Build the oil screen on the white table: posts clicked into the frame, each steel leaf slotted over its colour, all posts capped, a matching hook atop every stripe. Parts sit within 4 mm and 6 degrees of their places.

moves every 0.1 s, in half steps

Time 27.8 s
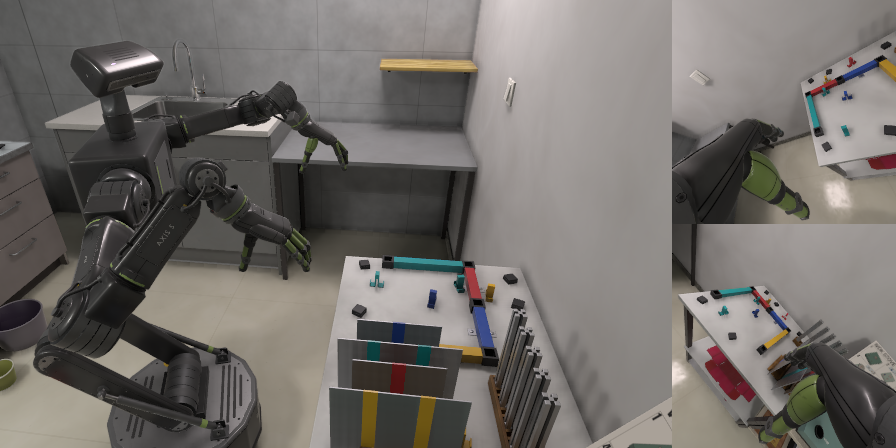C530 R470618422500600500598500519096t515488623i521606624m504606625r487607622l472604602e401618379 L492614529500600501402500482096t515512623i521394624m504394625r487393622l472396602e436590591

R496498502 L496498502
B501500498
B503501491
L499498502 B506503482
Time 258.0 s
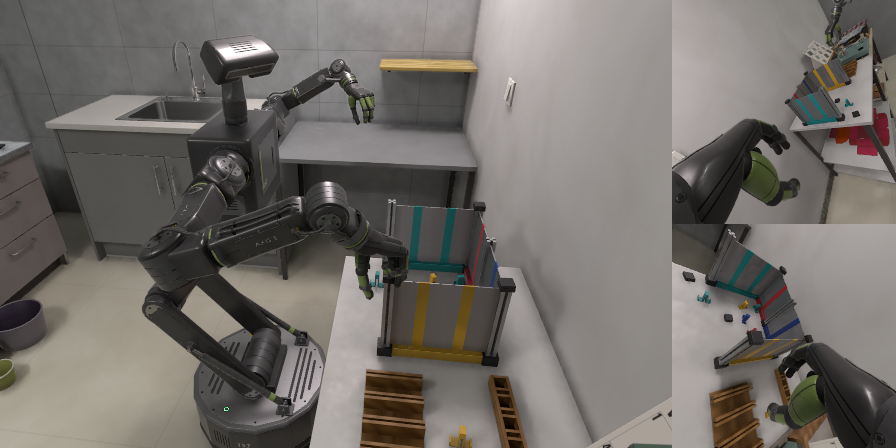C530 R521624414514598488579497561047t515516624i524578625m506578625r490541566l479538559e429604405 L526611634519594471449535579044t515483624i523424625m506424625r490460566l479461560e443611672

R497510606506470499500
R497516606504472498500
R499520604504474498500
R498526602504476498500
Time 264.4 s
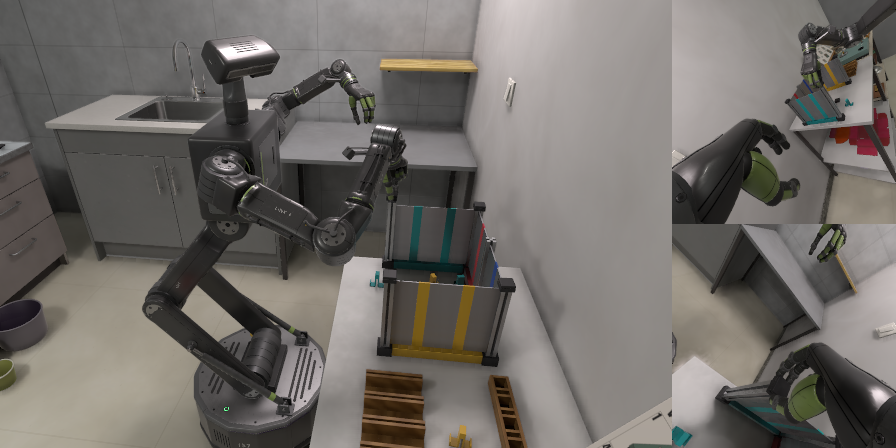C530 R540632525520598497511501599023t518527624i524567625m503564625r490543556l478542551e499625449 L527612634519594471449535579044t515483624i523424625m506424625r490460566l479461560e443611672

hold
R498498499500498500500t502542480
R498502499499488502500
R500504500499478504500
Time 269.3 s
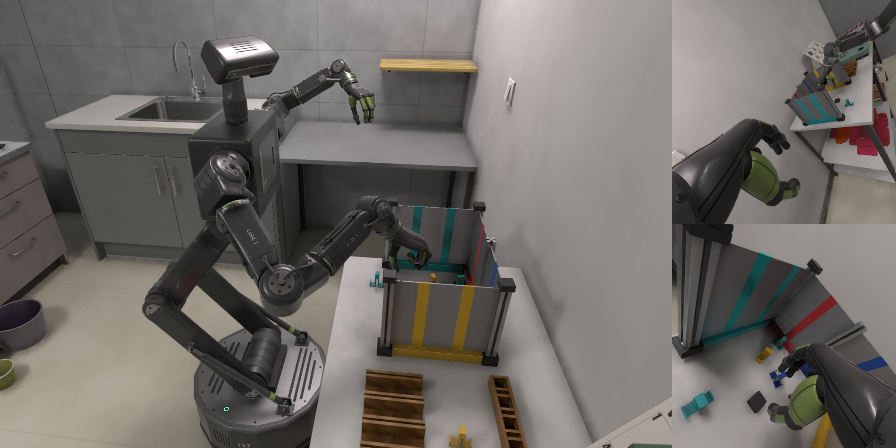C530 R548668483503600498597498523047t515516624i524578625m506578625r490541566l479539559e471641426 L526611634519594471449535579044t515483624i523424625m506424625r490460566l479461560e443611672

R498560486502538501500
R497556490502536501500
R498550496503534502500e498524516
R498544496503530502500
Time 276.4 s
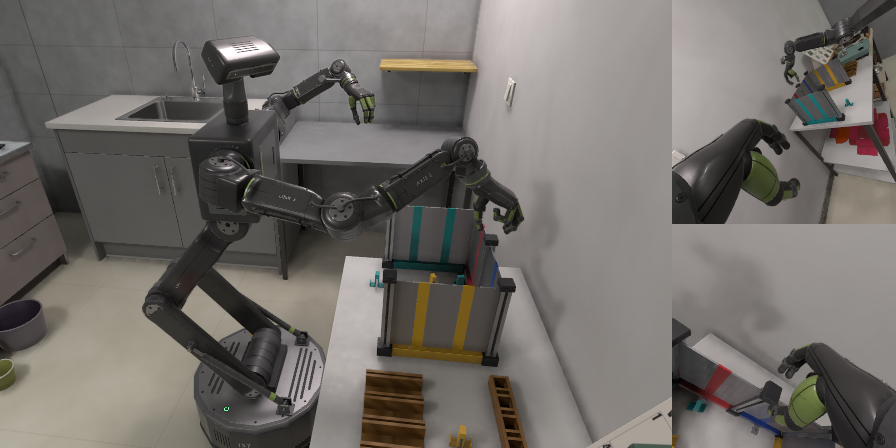C530 R597629474503600499599497485045t515516624i524576625m506576625r490540562l478540556e505612454 L526612634519594471449535579044t515483624i523424625m506424625r490460566l479461560e443612672

R497498498l501499503
Rr500500502
Rr500500502
Rl500500501
hold
R497498498
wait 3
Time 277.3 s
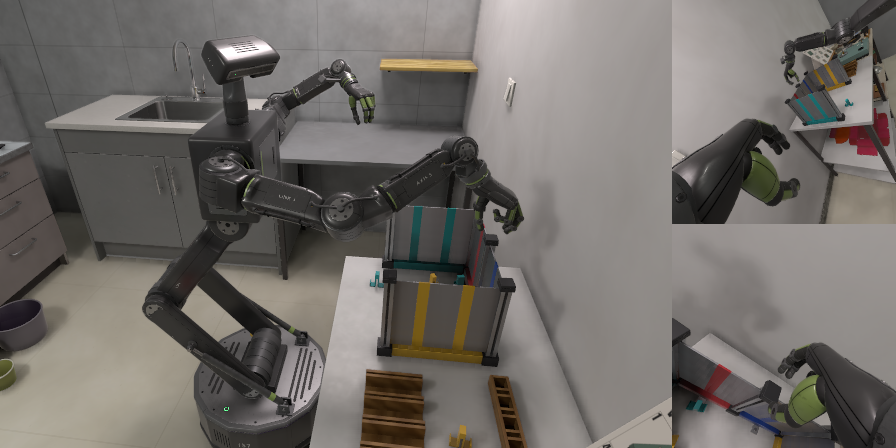C530 R596629473503600499599497485044t515517625i524576625m506576625r490540566l479539560e505612454 L526612634519594471449535579044t515483624i523424625m506424625r490460566l479461560e443611672

Rt500499500i500502501
Rt500493501i498509502m499491497
Rt500482501i495519501m499475480
Rt500475499i495523499m499469460
Rt500477497i494520496m500479460
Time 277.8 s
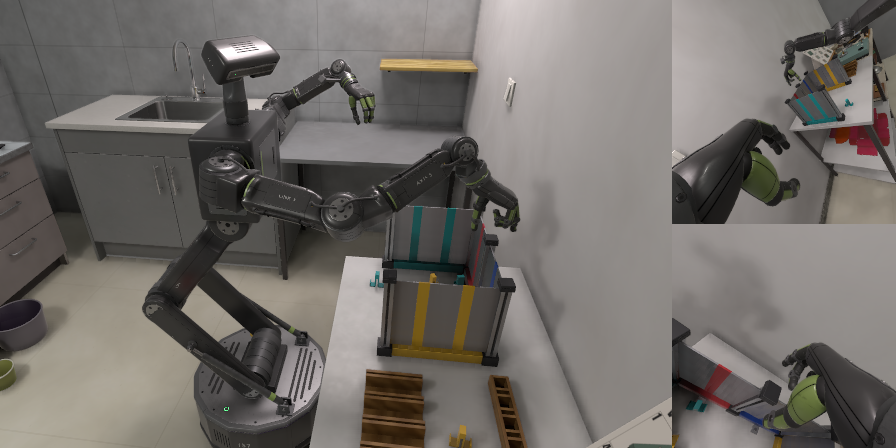C530 R596629473503600499599497485060t515498625i519598626m505547596r490540566l479539560e505612454 L526612634519594471449535579044t515483624i523424625m506424625r490460566l479461560e443611672

Ri498512497m501492470
Ri497504498m501497489
Rm501499494
Rm500500497
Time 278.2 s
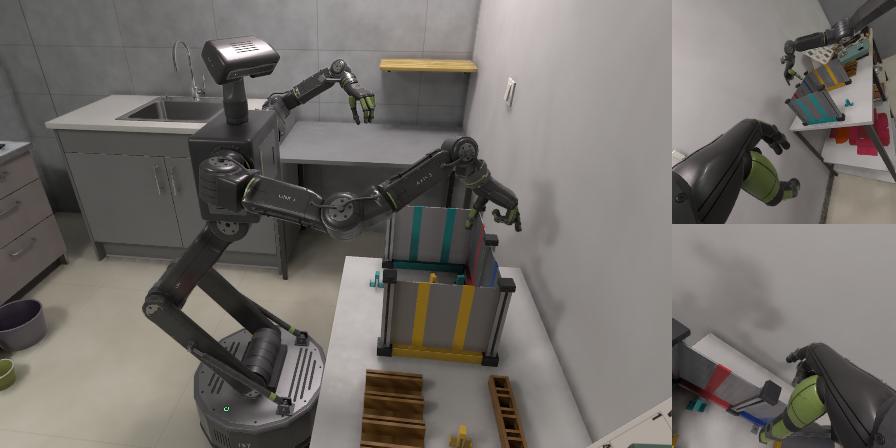C530 R596629473503600499599497485071t515488623i516605624m506543576r490540566l479539560e505612454 L526612634519594471449535579044t515483624i523424625m506424625r490460566l479461560e443611672

hold
hold
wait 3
R489494484498500499500t500508502i499493502
R479488469497502498500t500518502i499482502
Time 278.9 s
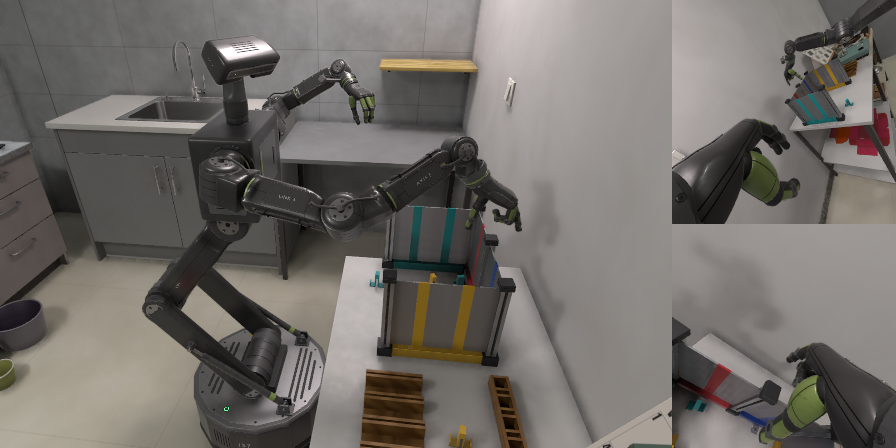C530 R596629473503600499599497485070t515489623i515604624m506544574r490540566l479539560e504612453 L527612634519594471449535579044t515483624i523424625m506424625r490460566l479461560e443611672

R465484446494504498500
R456482429492504497500t500512500i500488500
R450484414491506496500t500509500i500490500
R446490409491506496500t500511500i500489500
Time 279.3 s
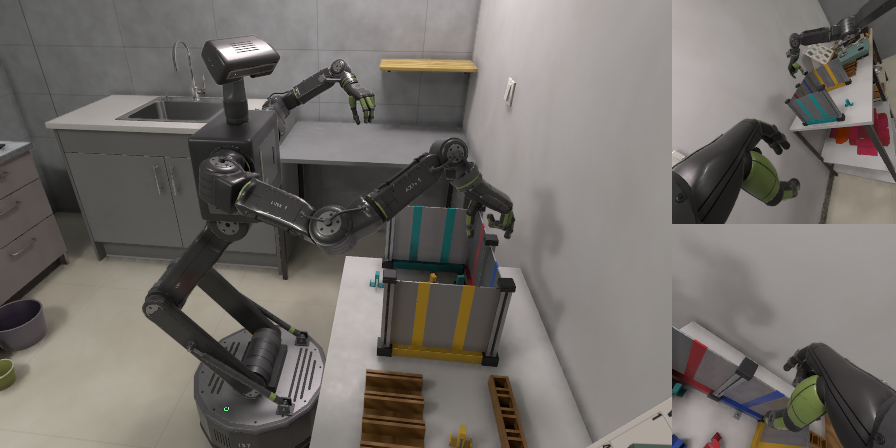C530 R588626458506600493598493482043t515507625i515586625m506544574r490540566l479539560e498615442 L526611634519594471449535579044t515483624i523424625m506424625r490460566l479461560e443611672

R446494406492506497500t500512500i500489500
R446500406491506498500t500510500i500488500
R450512407490506500500t500508500i500494500
R454526408490506500500t500508500i500494500
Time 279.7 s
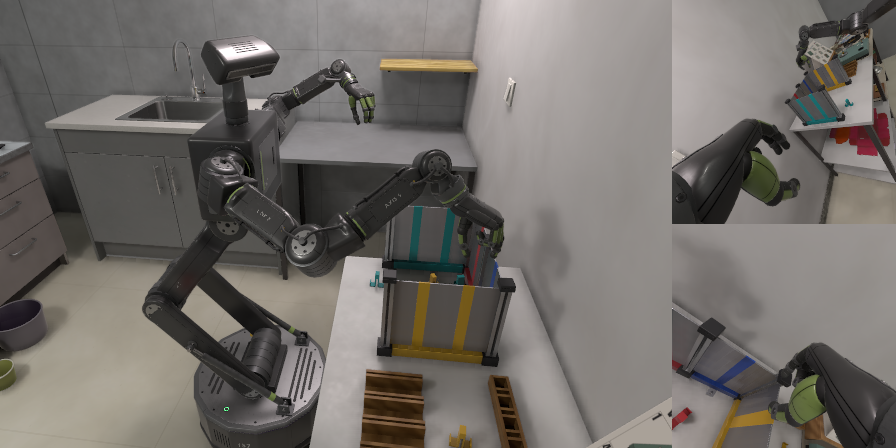C530 R577626438507599486597490478024t515519625i515572626m506544574r490540566l479539560e487618429 L526611634519594471449535579044t515483624i523424625m506424625r490460566l479461560e443611672

R462538408490506500500t501504499i501493499
R469542406492506501500t502517495i503479494m500500497r500500498l500501498e447508460
R471538403492504501500t501506499i501493499m500500499r500499500l501500500
R472532401490504503500t501514497i501489497m500500498r500500498l500500498
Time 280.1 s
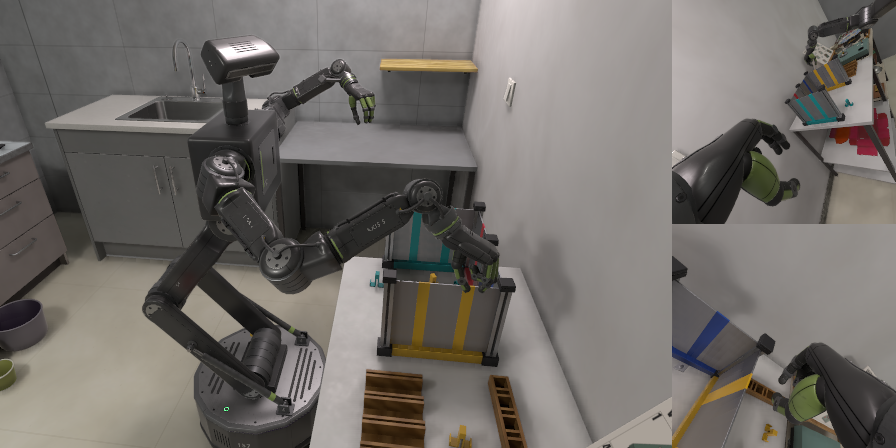C530 R570635418506598479596488475003t516532622i517557622m506544572r490540565l479539559e475621420 L527611634519594471449535579044t515483624i523424625m506424625r490460566l479461560e443611672

R474530402492504504500t499493502i498512503m500500502r500500501l500500501
R475530401494504505500l500500501
R475534403494504505500t499490502
R476544406494502505500
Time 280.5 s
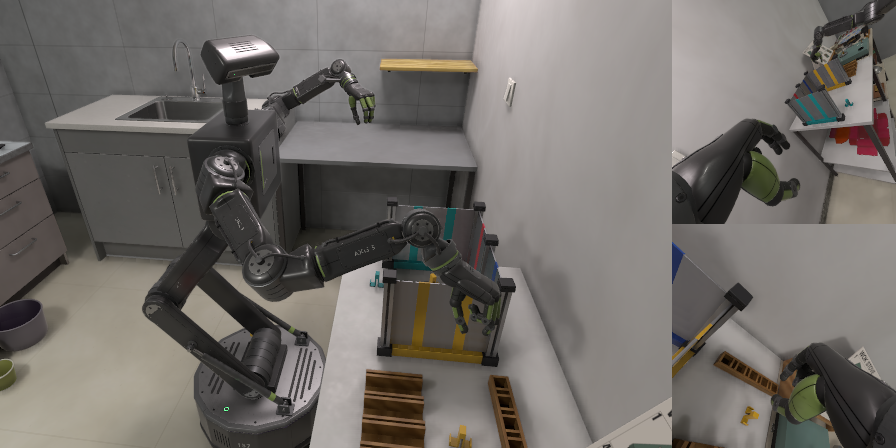C530 R565642397502596474596491472014t515527624i515568625m506544574r490540566l479539560e469621416 L526611634519594471449535579044t515483624i523424625m506424625r490460566l479461560e443611672

R480560417495502506500i500501500
R483574430495502506500
R487588448494500508500
R489594462496500509500
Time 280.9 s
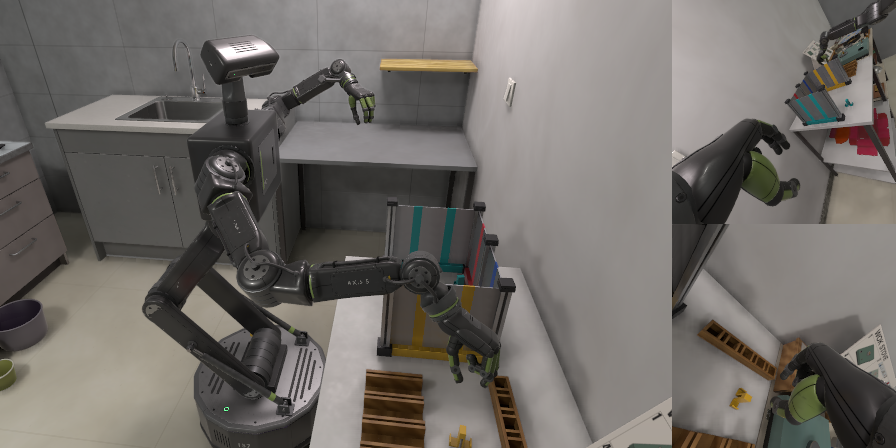C530 R561657381497595470596495472016t515525624i515568625m506544574r490540566l479539560e466624416 L526611634519594471449535579044t515483624i523424625m506424625r490460566l479461560e443611672

R491594476497500508500
R494586485498500506500
R496568495498500506500
R498546499
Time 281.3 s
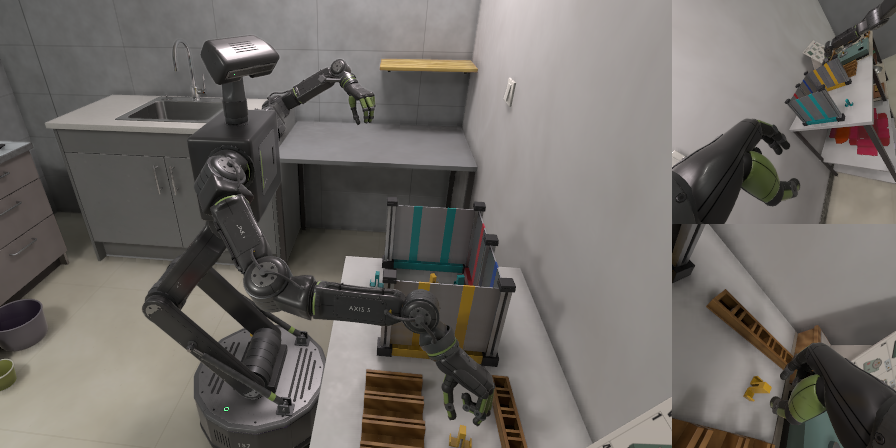C530 R560676377491595469596500472016t515525624i515568625m506544574r490540566l479539560e468630419 L526611634519594471449535579044t515483624i523424625m506424625r490460566l479461560e443611672

R500522500
hold
hold
R497496500500498500500
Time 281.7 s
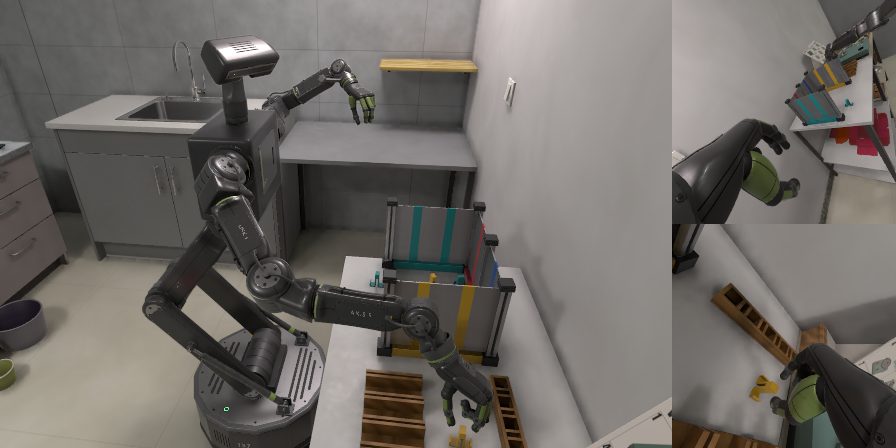C530 R560679377491594469596500472016t515525624i515568625m506544574r490540566l479539560e469631419 L526611634519594471449535579044t515483624i523424625m506424625r490460566l479461560e443611672

hold
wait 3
R500498500
hold
hold
